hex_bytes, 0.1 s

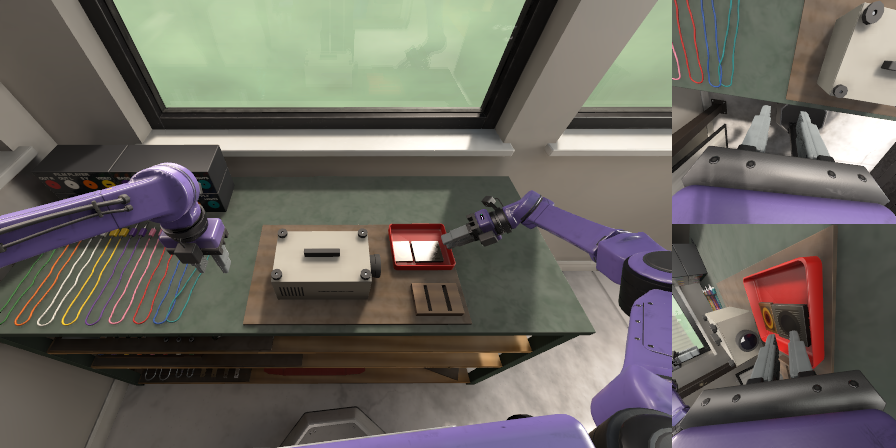R 316 654 457, -77 64 0, 64 77 0, 18. L -251 508 297, 0 100 0, 100 0 -1, 38. Base. Head -6 52. Camera 727, 0 78 62, 100 0 0

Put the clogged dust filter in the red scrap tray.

80379676275E801801B6C800800800800800800996800800800800800
